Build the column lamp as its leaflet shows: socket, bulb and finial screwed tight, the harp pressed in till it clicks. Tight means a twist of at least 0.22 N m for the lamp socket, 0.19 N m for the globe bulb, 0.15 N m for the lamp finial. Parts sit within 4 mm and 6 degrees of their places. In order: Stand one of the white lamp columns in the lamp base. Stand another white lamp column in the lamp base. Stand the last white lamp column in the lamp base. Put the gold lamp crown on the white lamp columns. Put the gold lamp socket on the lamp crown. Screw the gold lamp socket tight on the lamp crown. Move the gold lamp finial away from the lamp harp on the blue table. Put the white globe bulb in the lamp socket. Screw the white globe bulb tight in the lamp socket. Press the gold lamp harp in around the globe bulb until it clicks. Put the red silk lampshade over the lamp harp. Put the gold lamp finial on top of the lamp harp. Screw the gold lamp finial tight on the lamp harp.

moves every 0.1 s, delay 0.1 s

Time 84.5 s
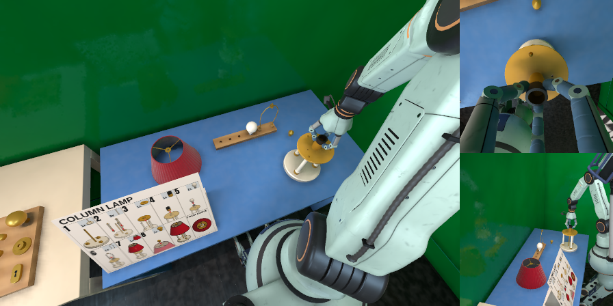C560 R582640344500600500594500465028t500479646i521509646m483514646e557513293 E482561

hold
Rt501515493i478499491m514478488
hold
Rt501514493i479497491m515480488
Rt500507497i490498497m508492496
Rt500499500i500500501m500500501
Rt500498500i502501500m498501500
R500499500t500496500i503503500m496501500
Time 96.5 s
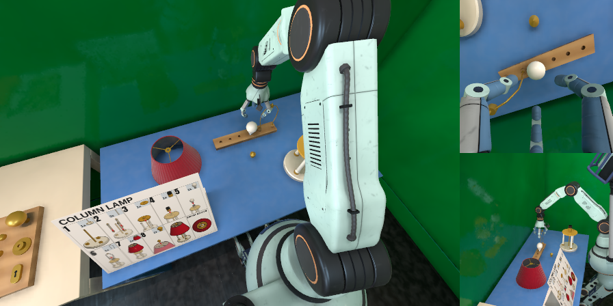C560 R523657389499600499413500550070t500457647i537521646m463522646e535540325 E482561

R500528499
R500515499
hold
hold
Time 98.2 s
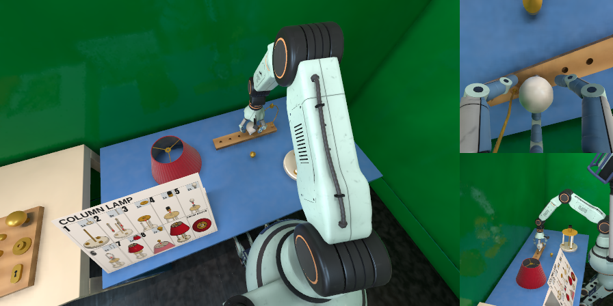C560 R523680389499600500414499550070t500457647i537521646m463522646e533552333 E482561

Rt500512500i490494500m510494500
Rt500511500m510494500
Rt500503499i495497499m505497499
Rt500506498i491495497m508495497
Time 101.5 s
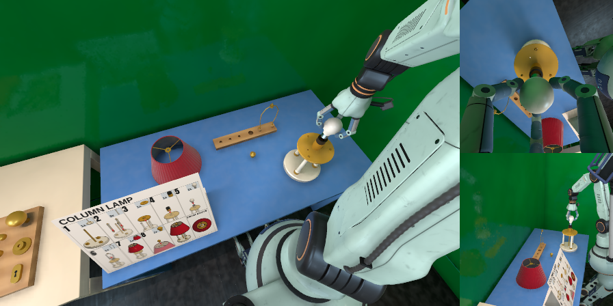C560 R582620344499600500435499424049t500468646i528516646m472516646e552507281 E482561

hold
hold
R500501500
R500503500499500500500
R501505500
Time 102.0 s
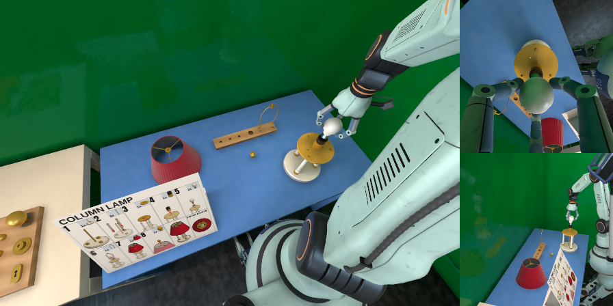C560 R582620344499600500435499424049t500468646i528516646m471516646e552508281 E482561

R501506501
R500506500
R500506500
R500506500
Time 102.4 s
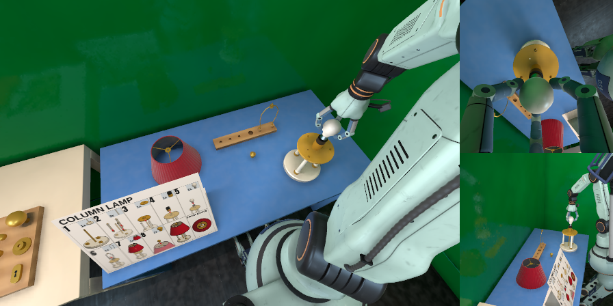C560 R582623344499600499435499424049t500468646i528516646m471516646e553508283 E482561

R500505500
R500504500
hold
hold
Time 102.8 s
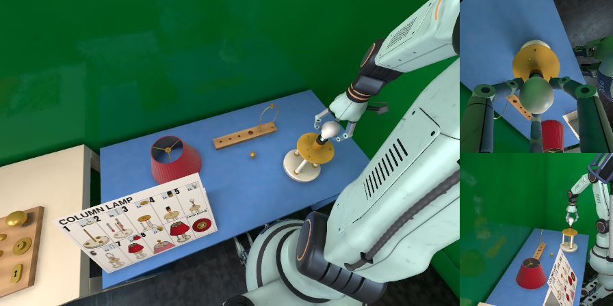C560 R582625344499600499435499424049t500468646i528516646m471516646e553509284 E482561

hold
hold
Ri489492496m512494496
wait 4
R500500500500502500500
R500501500500513500500
R500501500500534499500
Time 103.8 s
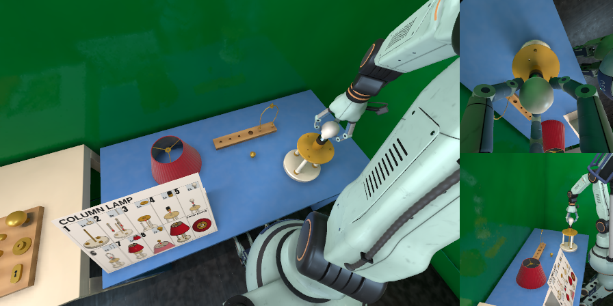C560 R582625345499600499429499429048t500468646i528515646m472516646e554509284 E482561

R500501500500549499500
R500501500500554499500m510494497
R500501500500555499500
R500501500500556499500
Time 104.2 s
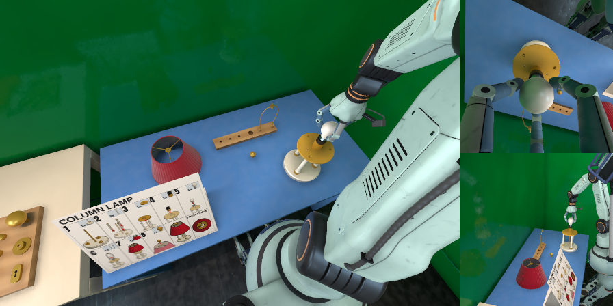C560 R582625345500600499400500500048t500468646i528515646m472516646e553509284 E482561

R500500500500555500500
R500501500500555500500
R500501500500555499500
R500501500499555499500
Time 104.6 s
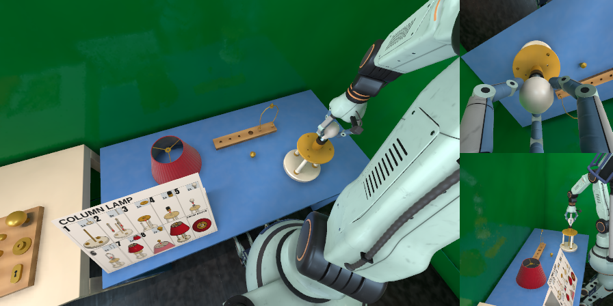C560 R582625345500600499431500573048t500468646i528515646m472516646e553509284 E482561

R500501500500556499500
R500500500500556499500
R500500500500555499500i488495496m509493497
R500501500500554499500
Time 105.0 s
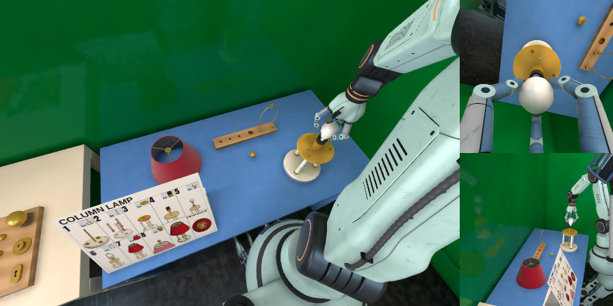C560 R582625345500600499508501600048t500468646i528515646m472516646e553509284 E482561

R500501500500554499500
R501501500500555500500
R501501499500555500500
R500501499500555499500
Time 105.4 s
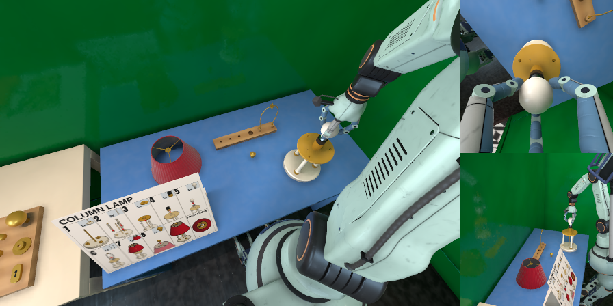C560 R582625344499600499579501562048t500468646i528515646m472516646e554509284 E482561

R500501500500555499500
R500501500500555499500
R500501500499555499500
R500501500500555500500
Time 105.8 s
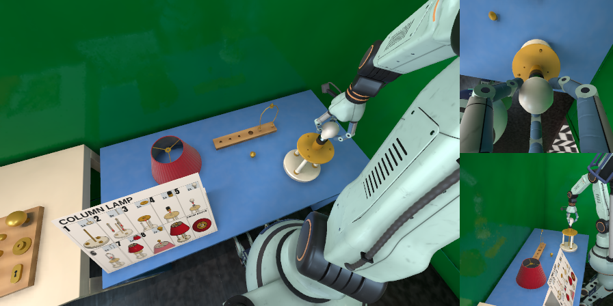C560 R582625345500600499599500484048t500468646i528516646m472516646e554509284 E482561

R500500500500556499500
R500501499500556499500
R500501500500555499500
R500501500500556499500
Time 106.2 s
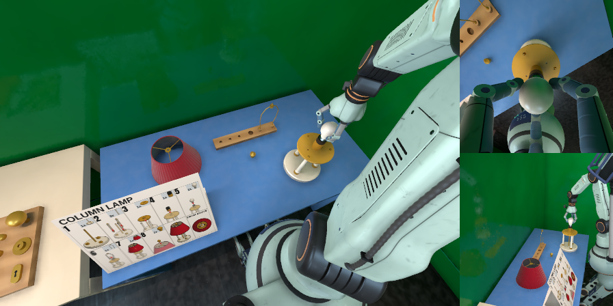C560 R582625344500600499555499417048t500468646i528516646m471516646e554509284 E482561

R500501500500556499500
R500501500500556500500
R500500500500545500500t500509497i490493497m511494497
R500500500500523500500
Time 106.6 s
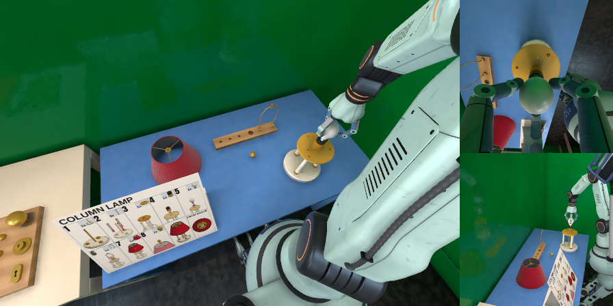C560 R582625344499600499481499402048t500468646i528516646m471516646e554509284 E482561

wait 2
Rt500507498i491495498m508495498
R500499499t500503499i496498499m503498499
R500498499t500499500i501500500m499500500
R500498499500495500500t500497500i503501500m498502500
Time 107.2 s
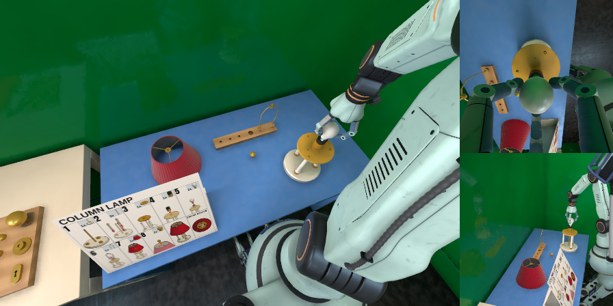C560 R582625344499600499476499403050t500467646i529515646m471516646e554509284 E482561

R500498500501476500500t500496500i504503500m496503500
R500498500501456500500i503502500
R500499500500447500500t500498500
R500500500500445500500t500499500i501501500
